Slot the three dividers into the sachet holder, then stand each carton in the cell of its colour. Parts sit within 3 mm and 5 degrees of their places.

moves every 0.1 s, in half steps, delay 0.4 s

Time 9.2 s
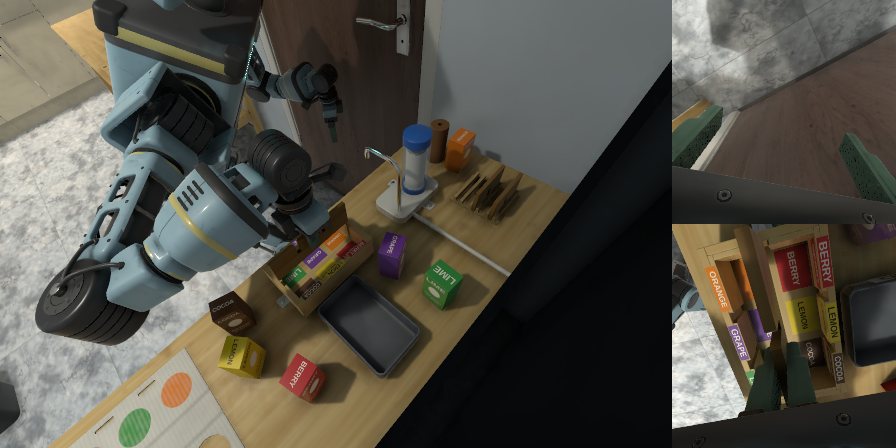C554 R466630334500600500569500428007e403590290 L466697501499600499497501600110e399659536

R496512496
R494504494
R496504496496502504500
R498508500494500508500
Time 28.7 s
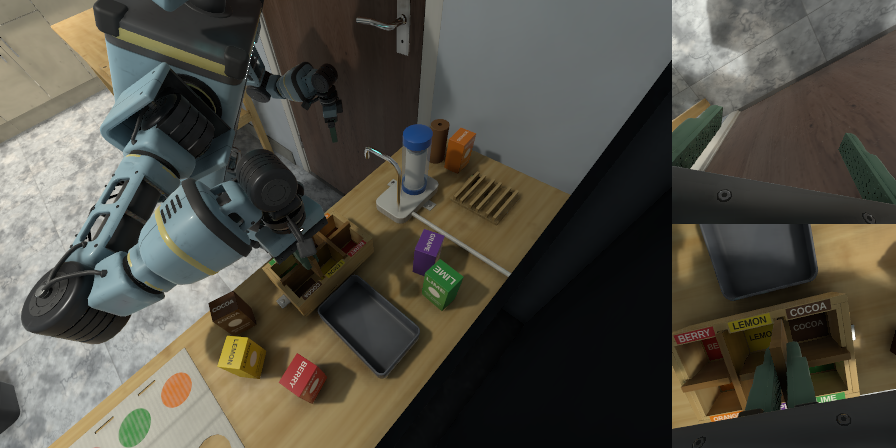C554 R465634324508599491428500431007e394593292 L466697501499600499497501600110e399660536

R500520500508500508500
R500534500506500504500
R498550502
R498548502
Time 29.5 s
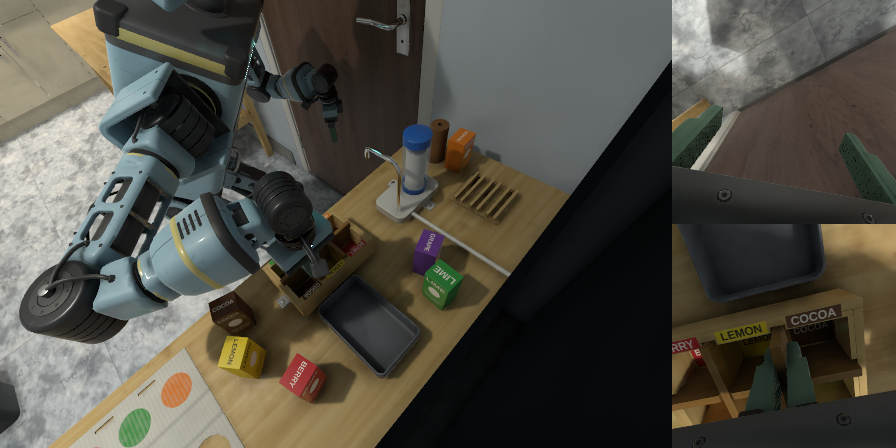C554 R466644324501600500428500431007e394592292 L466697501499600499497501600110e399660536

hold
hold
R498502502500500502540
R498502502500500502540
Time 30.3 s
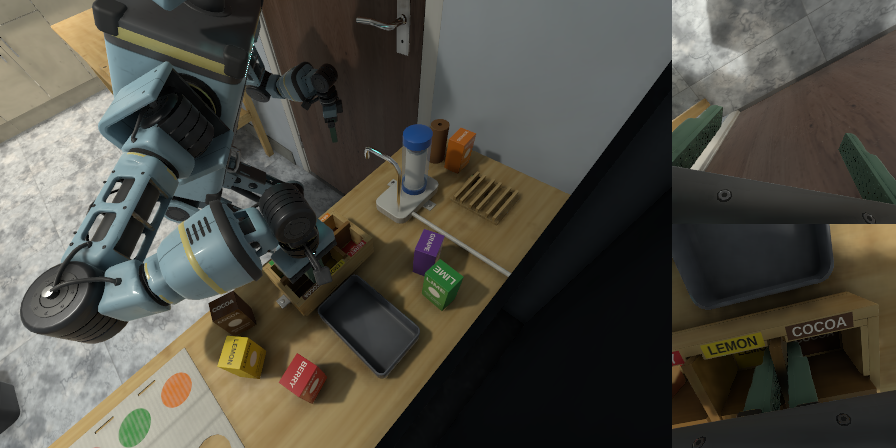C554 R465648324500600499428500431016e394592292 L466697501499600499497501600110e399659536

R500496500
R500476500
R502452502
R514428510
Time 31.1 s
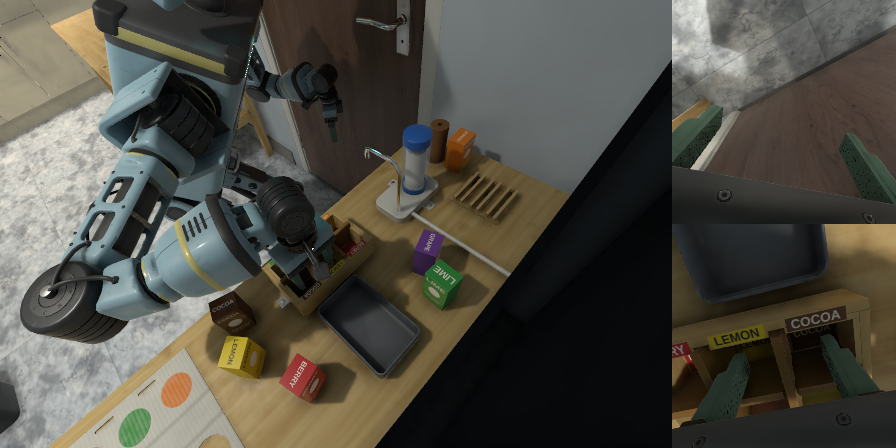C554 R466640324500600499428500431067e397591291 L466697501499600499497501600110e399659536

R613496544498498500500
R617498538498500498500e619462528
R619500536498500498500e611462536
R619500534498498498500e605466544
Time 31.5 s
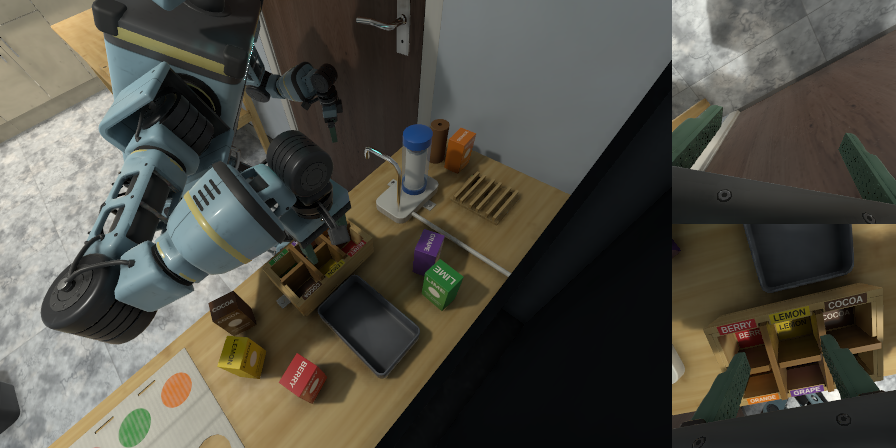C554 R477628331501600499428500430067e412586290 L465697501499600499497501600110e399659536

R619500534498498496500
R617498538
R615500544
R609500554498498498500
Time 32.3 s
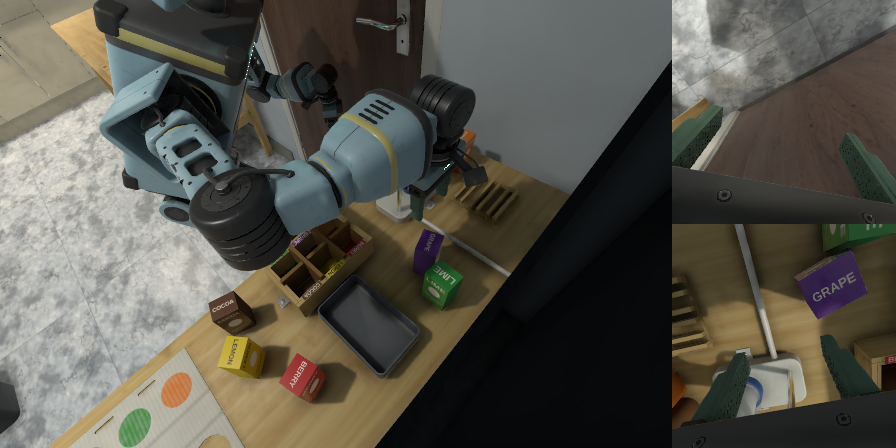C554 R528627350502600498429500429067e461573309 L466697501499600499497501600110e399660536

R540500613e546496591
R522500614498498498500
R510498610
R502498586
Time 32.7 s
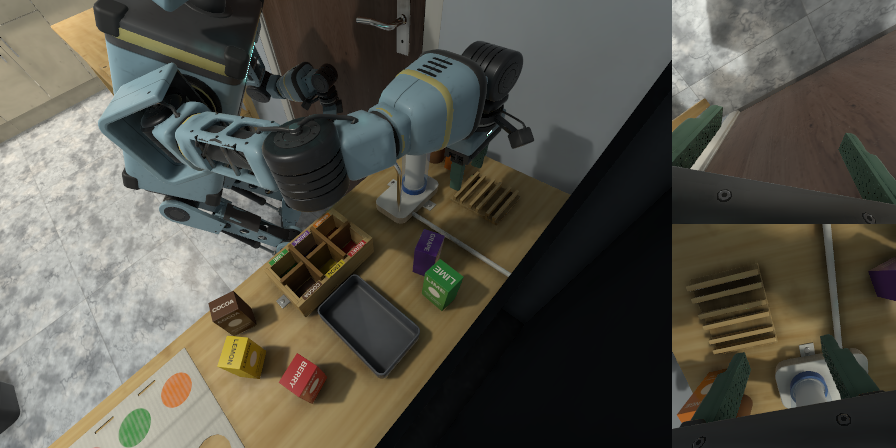C554 R549626370504600496430500428067e482571335 L466697501499600499497501600110e399659536

R499500560500500498500
R499500528
hold
hold
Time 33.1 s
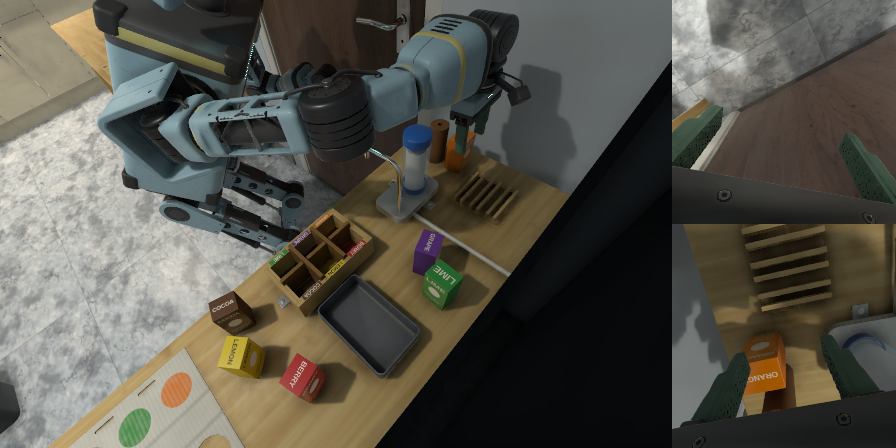C554 R553626392504600495431499428067e488571349 L466697501499600499497501600110e399659536

R500524502500500500497
R502546506500500500496
R502552506500498500497
R502542502
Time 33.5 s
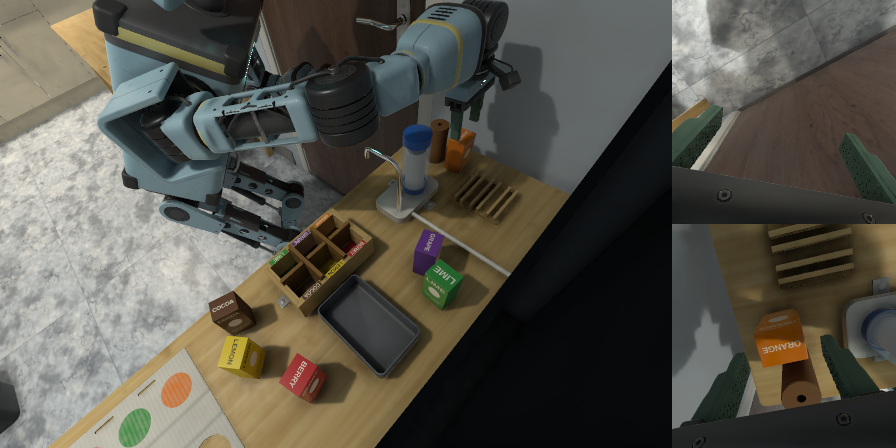C554 R553626400505600495431500428067e489571354 L466697501499600499497501600110e399659536

R500526500500500498497
hold
hold
hold
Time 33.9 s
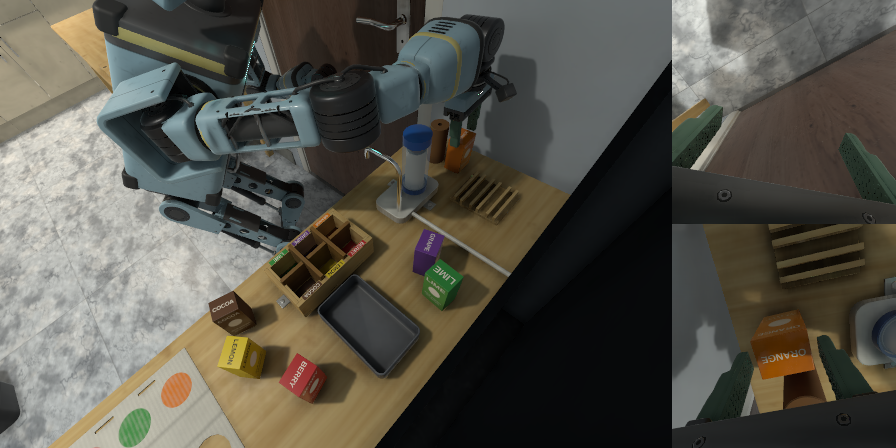C554 R553635401505600495431500427061e490576355 L466697501499600499497501600110e399659536

R500500500500500500497
R500500500500500500496
R500500500500500500497
hold
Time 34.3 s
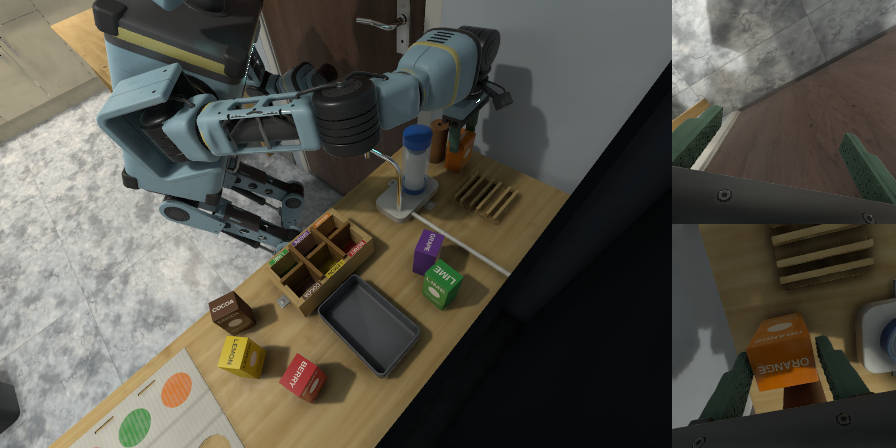C554 R553637401506600495431500428058e490577355 L466697501499600499497501600110e399659536

R500500500500500500497
hold
hold
R500500500500500500497
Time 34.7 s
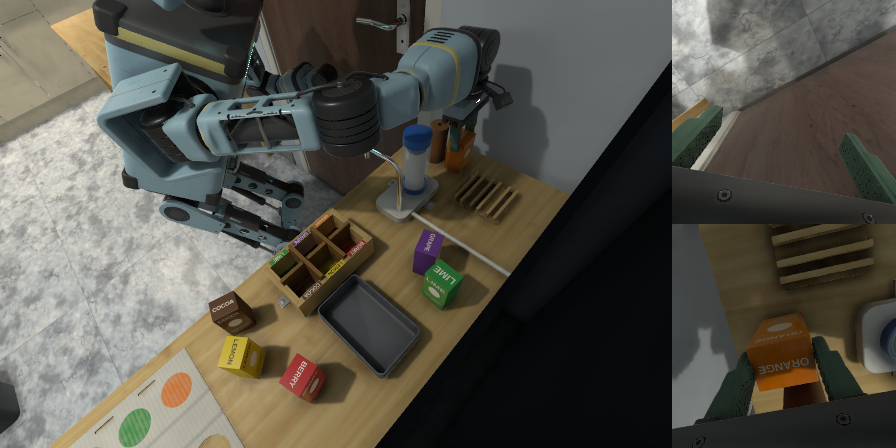C554 R553637401506600495431500427052e490577355 L466697501499600499497501600110e399659536

R500486500
R500462500
R500430500
R502400500
R502382500
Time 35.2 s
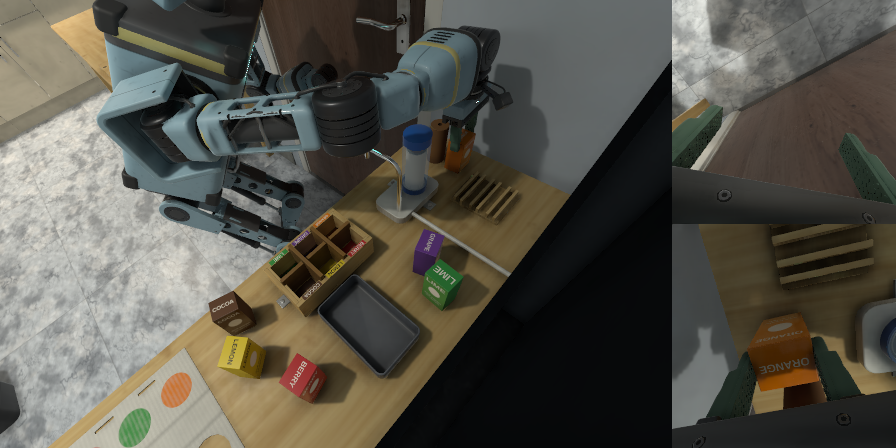C554 R553637401506600495431500427050e490577355 L466697501499600499497501600110e399659536

R500378502
R492382496500490502500
R476390486500474502500
R460412475500456500500e475452462
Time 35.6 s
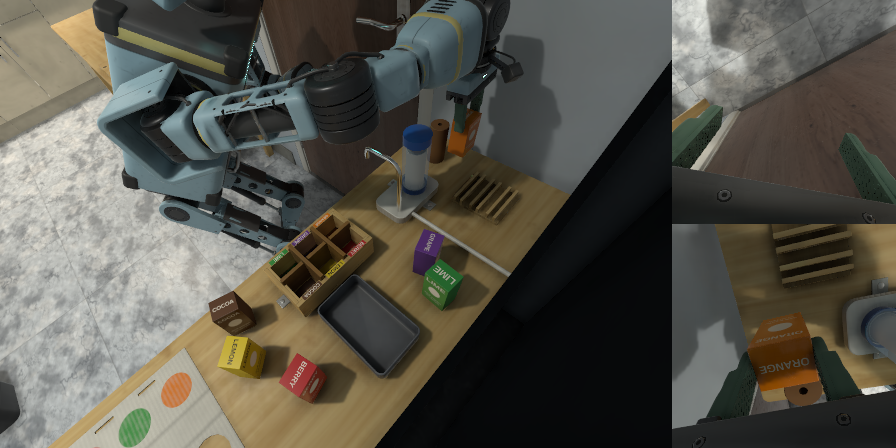C554 R553616401506600495431501427050e489567356 L466697501499600499497501600110e399659536

R451440467500444500500
R445462463500438500500
R443474463500434500500
R441482463500434502500
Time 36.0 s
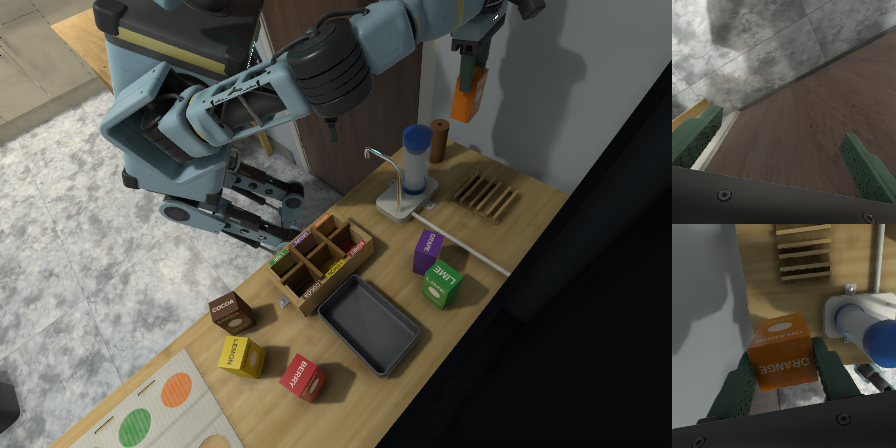C554 R548593399506600496446500416050e485556354 L466697501499600499497501600110e399659536

R441486463500434502500
R441488463500434502500
R441490463500434502500
R441494463502434502500
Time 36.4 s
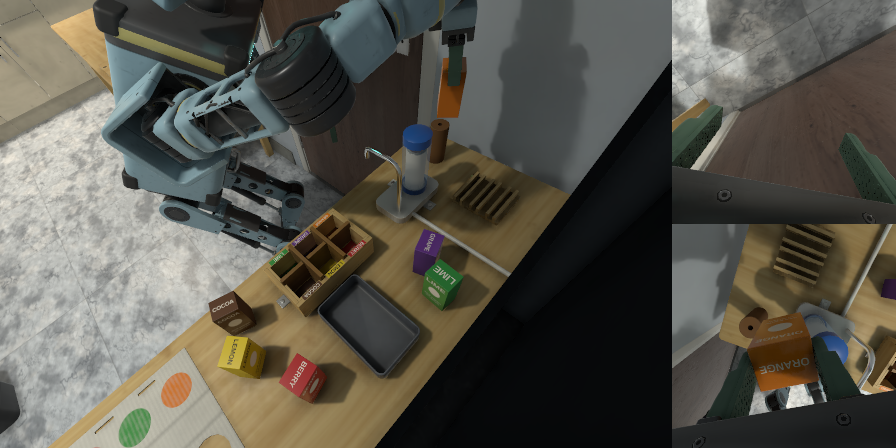C554 R537587391508600499486500401050e480554342 L466697501499600499497501600110e399660536

R441498463502434502500
R443500463500436500500e461512449
R441502465500436500500
R439506465500434500500
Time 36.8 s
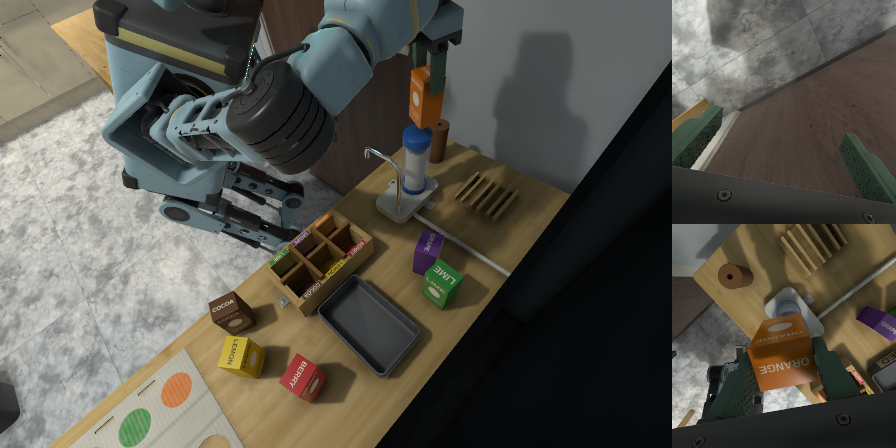C554 R522584382506600503542500409050e471557325 L466697501499600499497501600110e399660536

R441510463500434502500
R441512461500434502500
R441514463500434500500
R439518463500434500500
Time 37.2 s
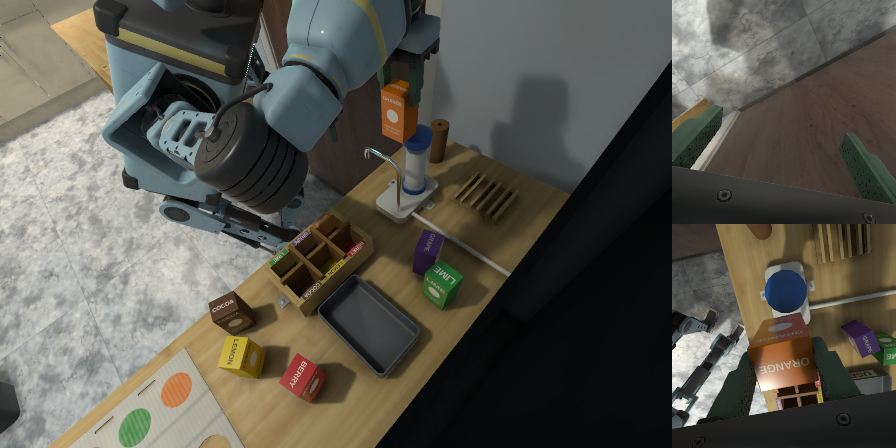C554 R509585374505600506580500441050e463561314 L466697501499600499497501600110e399660536

R439522463500434502500e451522463
R441524461498434502500e449520465
R441526461500434500500
R439532461500432500500
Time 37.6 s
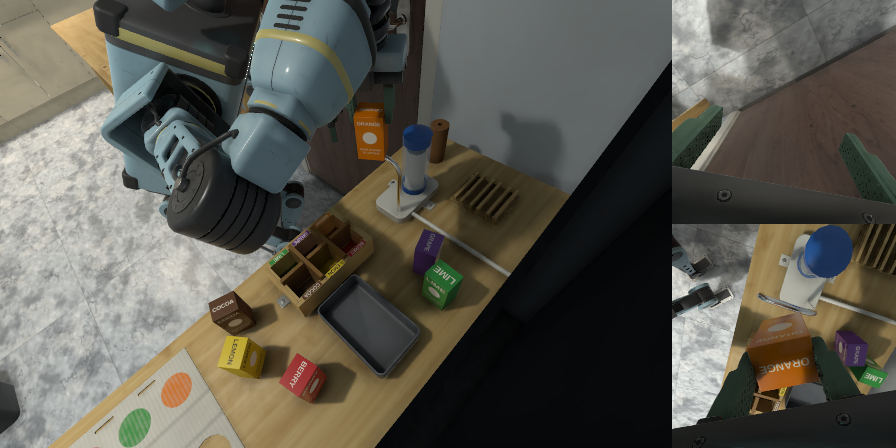C554 R498588366502600507598500481050e456566307 L466697501499600499497501600110e399660536

R439542461500432500500
R447558467500440502500
R455580471500450502500
R468582479500466500500
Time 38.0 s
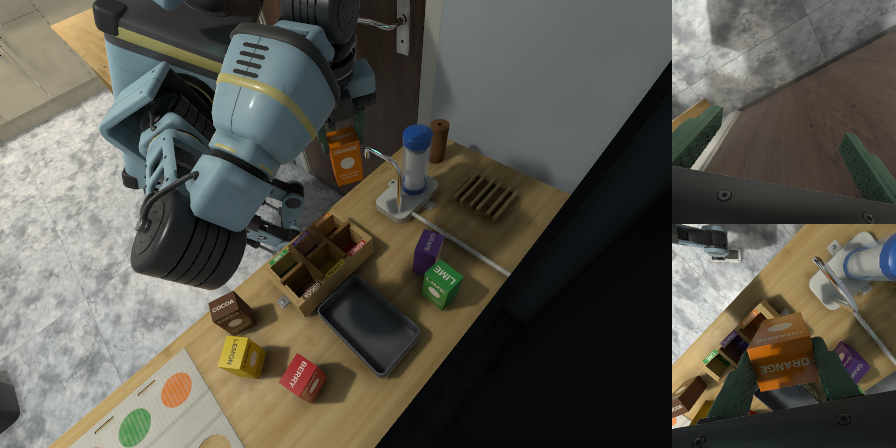C554 R483594357498600506593500537050e441573297 L466697501499600499497501600110e399659536

R486564492500484500500
R496540498
hold
R500502500
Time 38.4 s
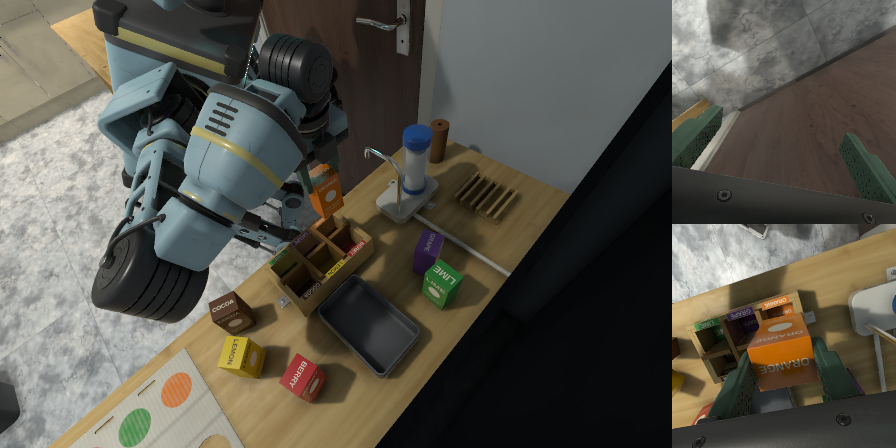C554 R473610350495600505573500568050e427580292 L466697501499600499497501600110e399659536

hold
hold
R500518502500500498500
R500534504502500498500
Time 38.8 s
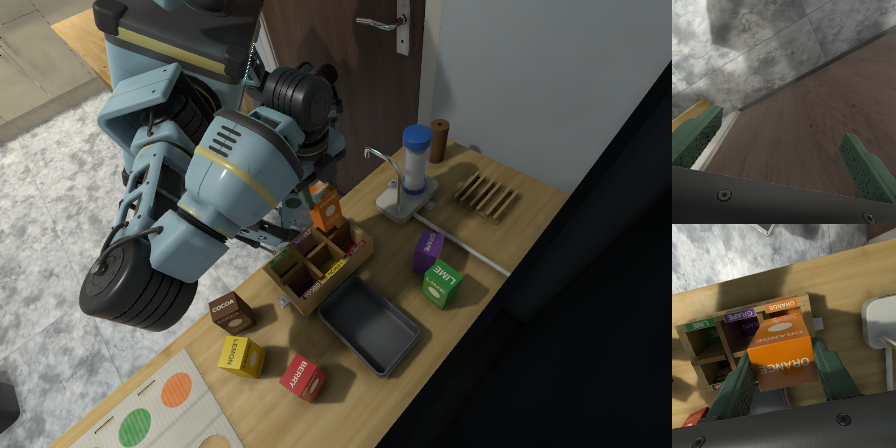C554 R473615350495600505572500569050e425581292 L466697501499600499497501600110e399659536

R498530500
R500522494
R500530498
R500544502
R500550502
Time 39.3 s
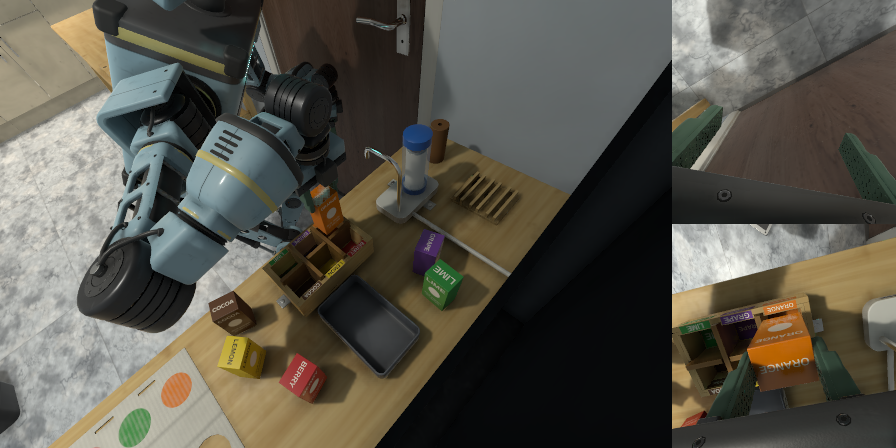C554 R473619350496600506572499569050e424582291 L466697501499600499497501600110e399659536

R500546500
R498536500
R498524500
R500510500
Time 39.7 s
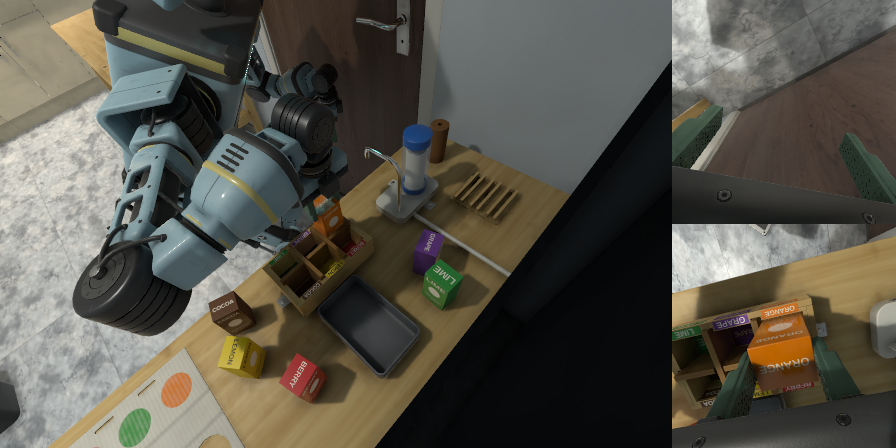C554 R473628350496600506572499569050e422583291 L466697501499600499497501600110e399659536

hold
hold
R500500500500500500517
hold
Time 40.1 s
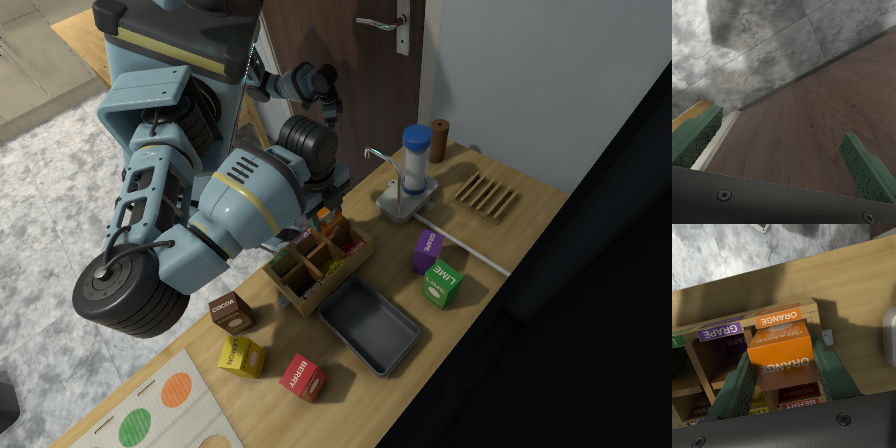C554 R473635350496600506572499569050e421584291 L466697501499600499497501600110e399659536

hold
hold
R500486500
R500462498
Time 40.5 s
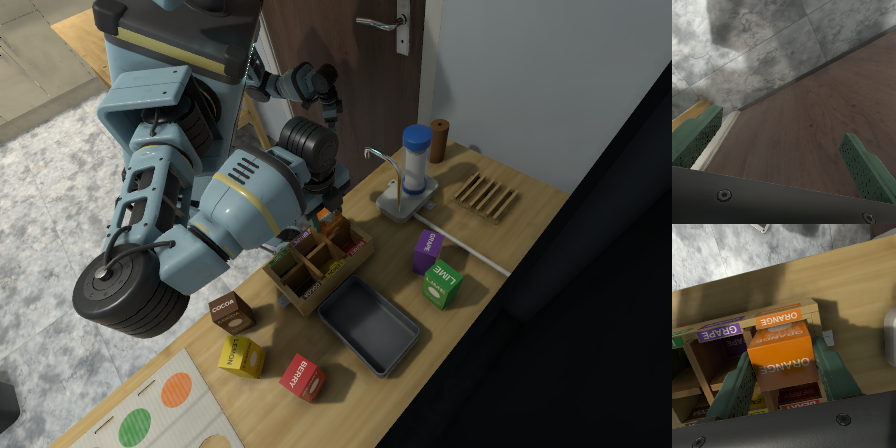C554 R473635350496600506572499569065e421584291 L466697501499600499497501600110e399659536

R488442488500502500500
R469432471500506500500
R445446449500510500500e418504492
R425478431500514500500e380518500
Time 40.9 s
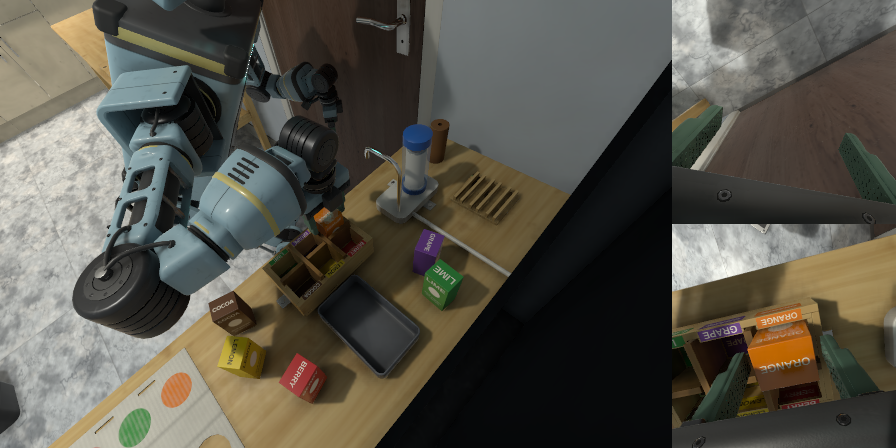C554 R473634350496600506572499569067e421584291 L466697501499600499497501600110e399659536

R414502418500516502500e356524513
R410510416500518502500e343508531
R408512414498518502500e337480549
R408512414498516502500e349462565
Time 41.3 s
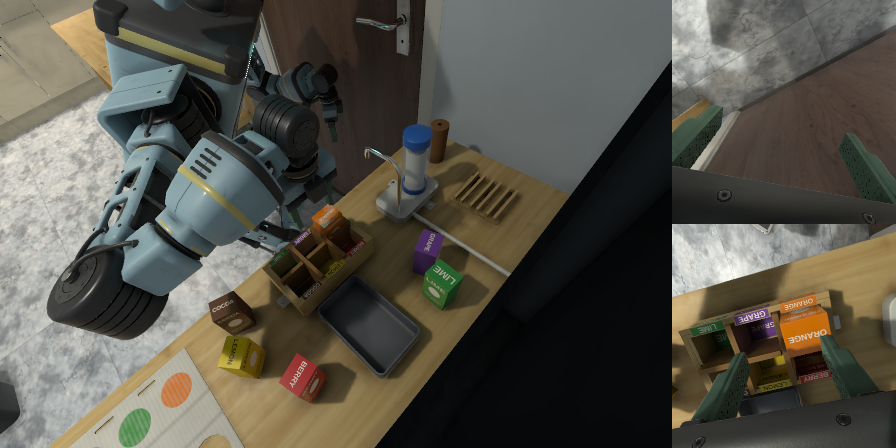C554 R464621342497600506576499565067e404585290 L466697501499600499497501600110e399660536

R412510416498516500500
R414510418498516500500
R425510431498514502500
R447508449498510502500
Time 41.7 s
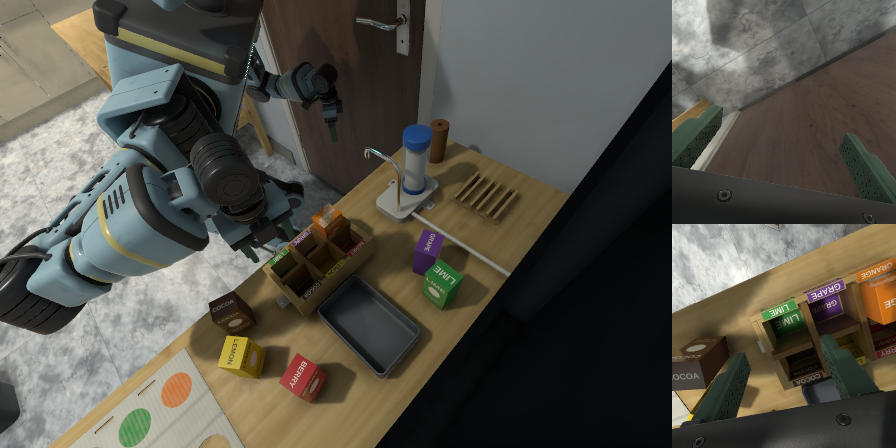C554 R444623323497600507584499555067e369582300 L466697501499600499497501600110e399659536

R469504469498506502500e476510522
R488502488e490508508
hold
R502500500500500500500
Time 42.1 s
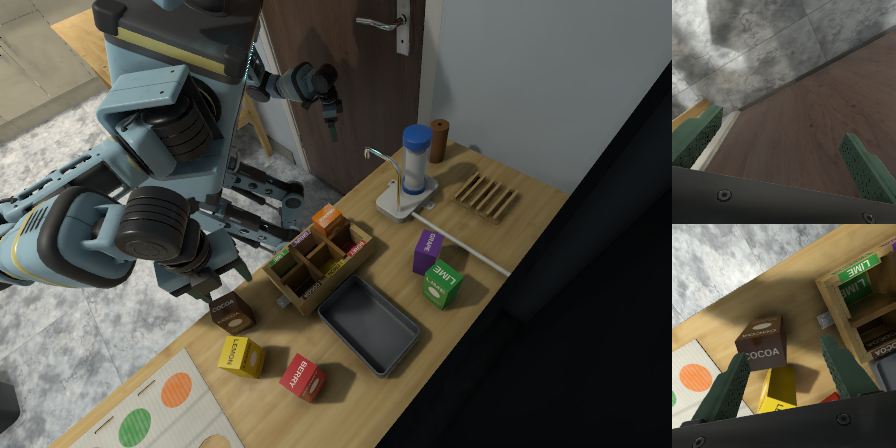C554 R427625307497600506589500545067e351582313 L465697501499600499497501600110e399659536

hold
R502514502500500500497
R502538504500500500496
R502552502
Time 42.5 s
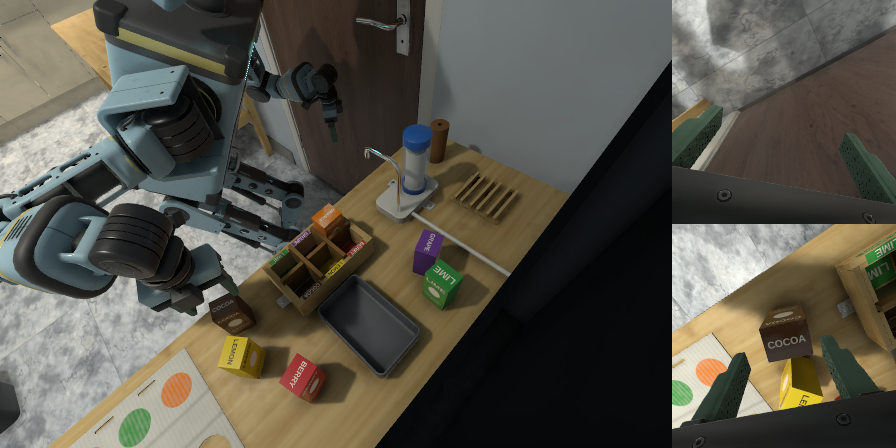C554 R424626304497600506590500544067e350583314 L466697501499600499497501600110e399660536

R500554502502500500497
R500540502e496514502
R500518500
hold
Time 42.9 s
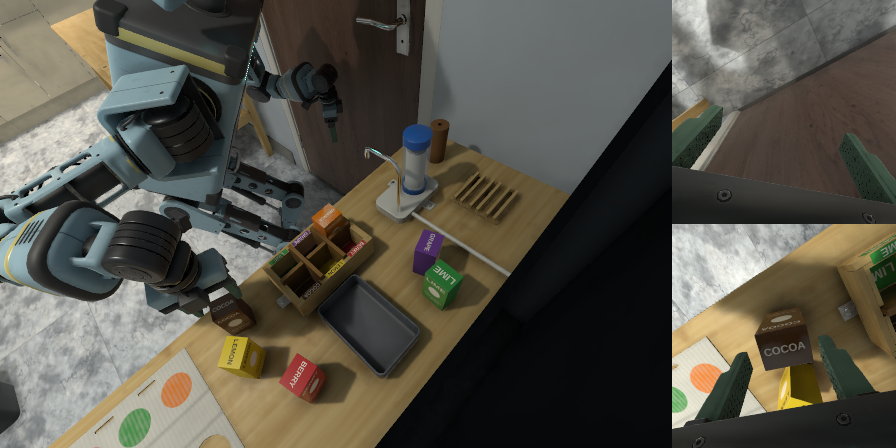C554 R425631305497600506590500544063e350583314 L466697501499600499497501600110e399660536

hold
R500498500500500500497
R500500500500500500496
R500500500500500500497
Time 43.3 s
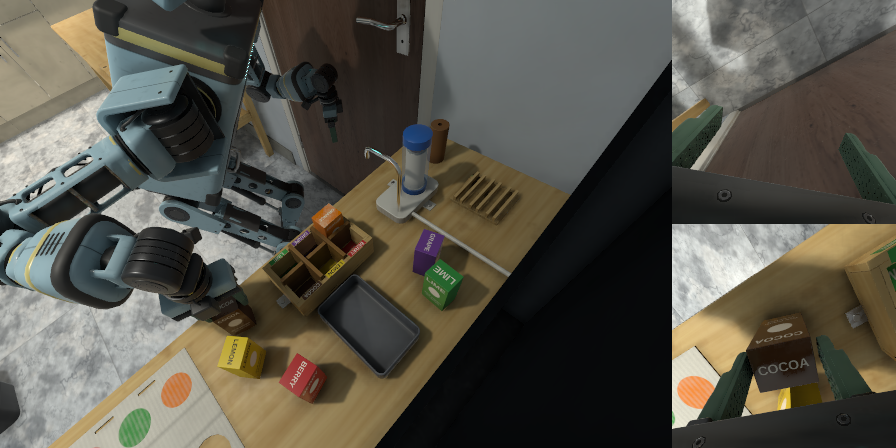C554 R425638305497600507590500544060e350586315 L466697501499600499497501600110e399659536

hold
R500500500500500500497
hold
R500500500500500500497
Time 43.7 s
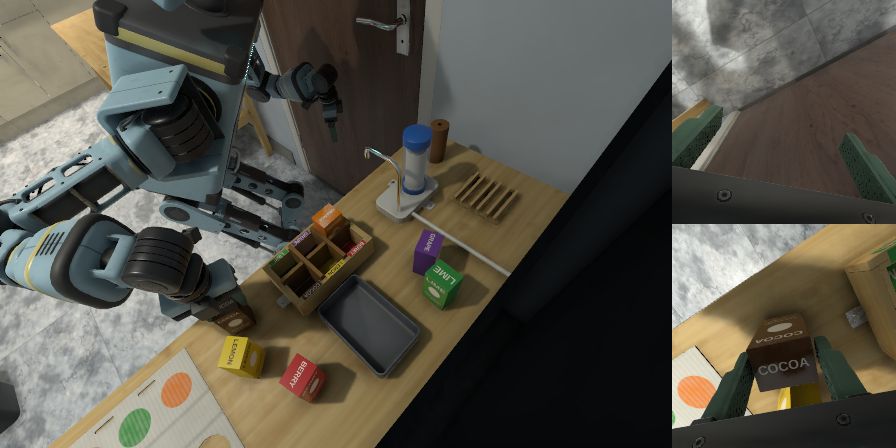C554 R425638305497600507590500544054e350586315 L466697501499600499497501600110e399659536

hold
R500496500
R500474500
R500444500
R502410500e506486492
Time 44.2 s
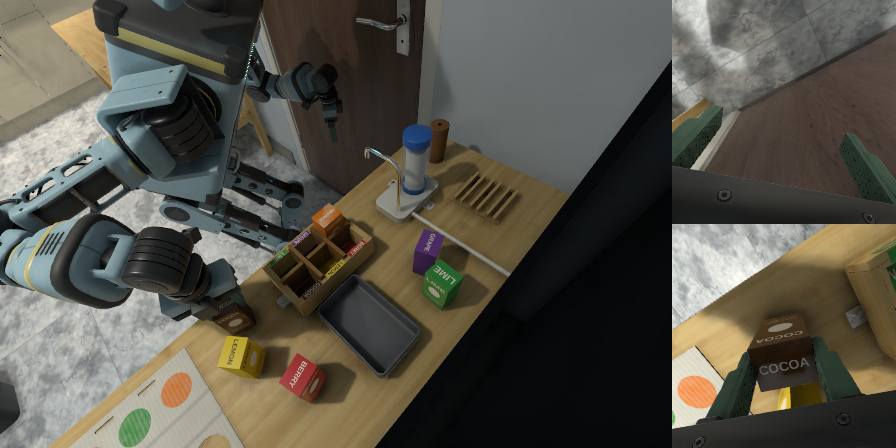C554 R425638305497600507590500544050e350585315 L466697501499600499497501600110e399659536

R502388500500502500500e516480486
R506392502500514500500e516464486
R512404504500528500500e514434494
R522432508500546500500e514432498
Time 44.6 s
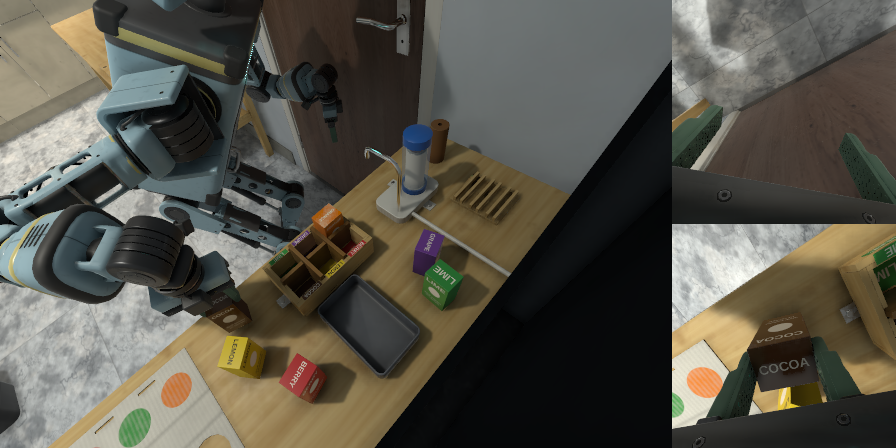C554 R425626305497600507590500544050e351583314 L466697501499600499497501600110e399659536

R528460511500560500500
R532478511500566500500
R532488511500568500500e516470494
R530496513500570500500e514482492
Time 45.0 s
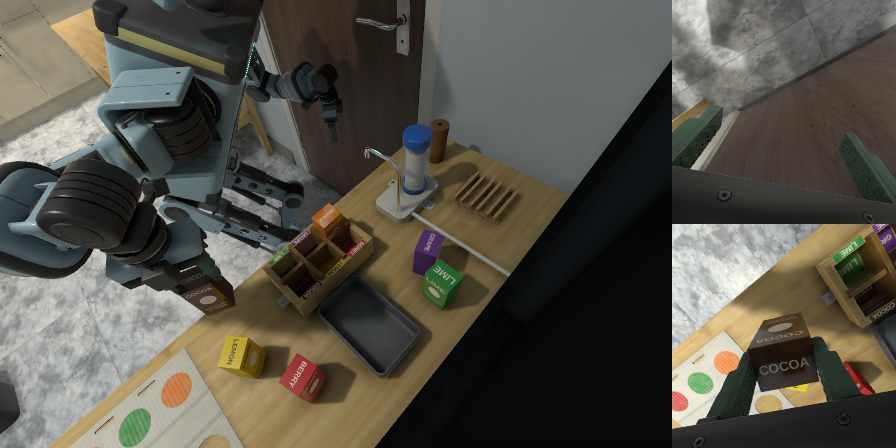C554 R427606306499600507597500525050e354571312 L465697501499600499497501600110e399660536

R530500513500570498500e514482494
R532502511500570498500e514474498
R530504511500568500500e514468500
R530504511500568500500e516468500
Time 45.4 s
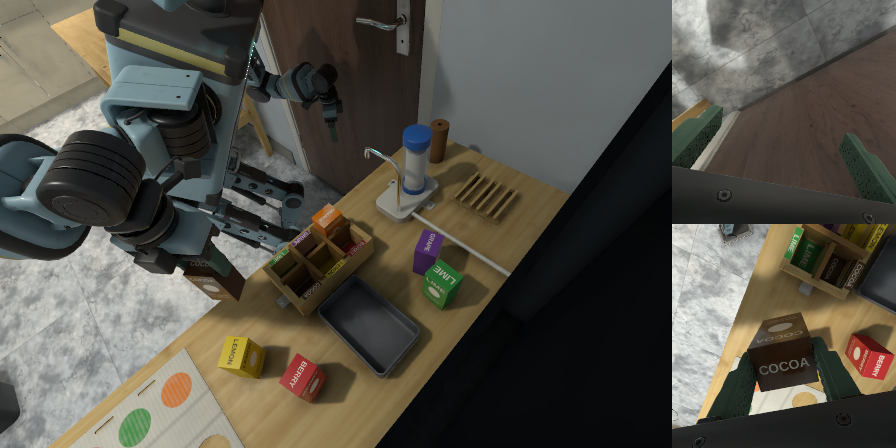C554 R434603308502600507596500474050e358565311 L466697501499600499497501600110e399660536

R530504511498570498500e516474498
R530506511498570498500e520482492
R530506511500568500500e522478492
R530506511500568500500e526472497
